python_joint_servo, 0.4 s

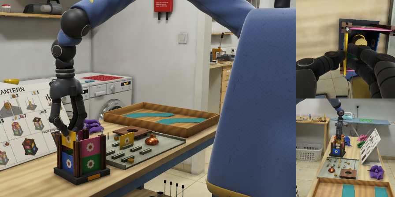R joints 127 -3 -121 101 -53 31 -67, 659 184 170, 0 -4 -100, -16 -99 4, 0, tips 0 -10 176, 15 9 178, -15 10 178. Torso joints 627. Camera -242 975 506, 58 -79 -19, -80 -59 2
arm.servo_j([2.221, -0.058, -2.120, 1.769, -0.923, 0.537, -1.171])
arm.gripper.move(0.000)
arm.move_thumb(0.000, -0.010, 0.176)
arm.move_index(0.015, 0.009, 0.178)
arm.move_middle(-0.015, 0.010, 0.178)
torso.move(0.627)

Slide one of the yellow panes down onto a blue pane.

arm.servo_j([2.187, -0.069, -2.137, 1.772, -0.908, 0.496, -1.161])
arm.move_thumb(0.000, 0.003, 0.170)
arm.move_index(0.015, -0.002, 0.173)
arm.move_middle(-0.015, -0.002, 0.173)
